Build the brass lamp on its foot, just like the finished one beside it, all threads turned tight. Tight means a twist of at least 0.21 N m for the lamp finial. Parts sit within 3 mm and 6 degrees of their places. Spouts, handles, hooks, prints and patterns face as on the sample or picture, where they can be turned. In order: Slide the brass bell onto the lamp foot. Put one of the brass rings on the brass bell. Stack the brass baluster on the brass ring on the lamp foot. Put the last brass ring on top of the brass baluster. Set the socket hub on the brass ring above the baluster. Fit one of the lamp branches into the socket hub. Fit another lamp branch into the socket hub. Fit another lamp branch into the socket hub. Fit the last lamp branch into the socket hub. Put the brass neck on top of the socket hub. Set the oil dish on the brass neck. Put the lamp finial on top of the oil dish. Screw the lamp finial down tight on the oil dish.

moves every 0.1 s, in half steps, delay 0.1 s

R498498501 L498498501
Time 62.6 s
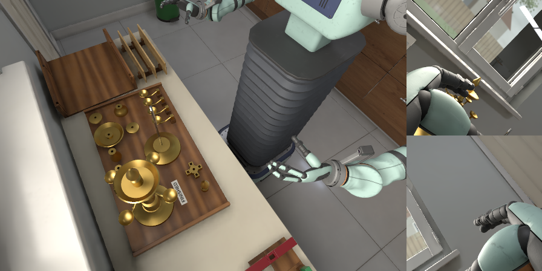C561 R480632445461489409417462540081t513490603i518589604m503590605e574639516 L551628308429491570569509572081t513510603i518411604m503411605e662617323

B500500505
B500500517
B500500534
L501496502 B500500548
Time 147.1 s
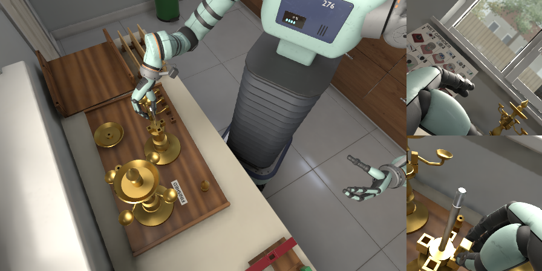C561 R462657354521592468413502450006t514529604i518549605m503545606e489656441 L599646301408491538537509592081t513510603i518411604m503411605e698623348

R501504502
R501502502501500502500
R500500500501498502500
R497498499500486500500
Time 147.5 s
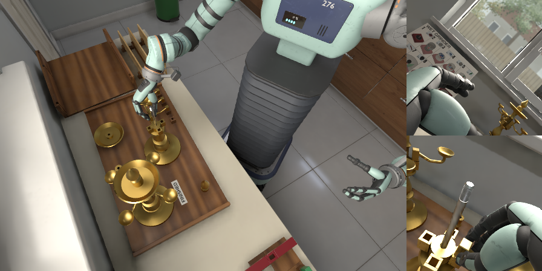C561 R463658354518593469413500450006t514529604i518549605m503545606e490656441 L599646301408491538537509592081t513510603i518411604m503411605e698623348

R493498497500472500500
R492498495500466500500
R491496493497464499500
R491496493497462499500
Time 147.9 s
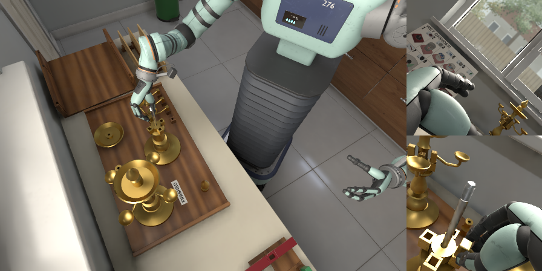C561 R462658353525593473426501433006t514529604i518549605m503545606e487654442 L599646301408491538537509592081t513510603i518411604m503411605e698623348

R493496492500462500500
R496496493500464500500
R496496493498464501500
R497496490498462501500
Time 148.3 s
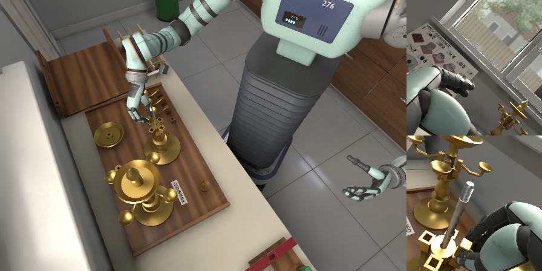C561 R460658351532593482451500413006t514529604i518549605m503545606e482649441 L599646301408491538537509592081t513510603i518411604m503411605e698623348

R497496490500462500500
R498496492500464500500t502515494i499490496m500497498
R499496491500464500500
R501496490500462500500e493482462
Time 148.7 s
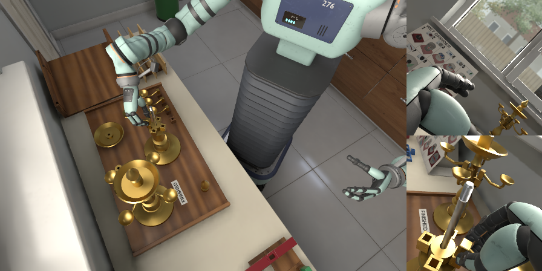C561 R460658349536593491474500403006t514529604i518549605m503545606e479645437 L599646301408491538537509592081t513510603i518411604m503411605e698623348

R501496490498462501500
R501496490498464501500
R502496492500464500500
R503496493501464502500
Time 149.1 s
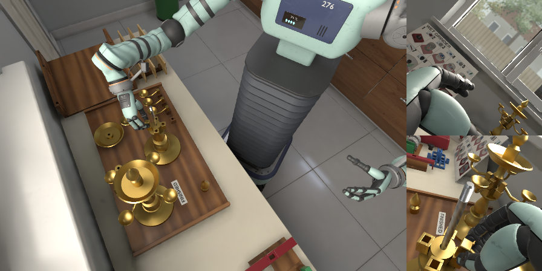C561 R460658347537593502506500400006t513529604i518549605m503546606e477639427 L599646301408491538537509592081t513510603i518411604m503411605e698623348

R503496493501468502500
R502494496500482500500
hold
hold
